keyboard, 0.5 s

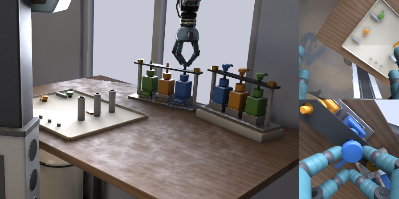R 154 297 1566, 3 100 0, 98 -3 18, 20, tips 19 -14 129, 19 22 130, -19 4 130, -19 -6 130. L -471 26 1593, 0 100 0, 100 0 -9, 112, tips 19 66 131, 19 -66 131, -19 -66 131, -19 66 131. Base. Camera 478, 2 28 96, 100 -6 0

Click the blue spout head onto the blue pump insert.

R> f2 z5 thumb 0 -27 13 index 0 44 23 middle 0 39 29 ring 0 -39 28
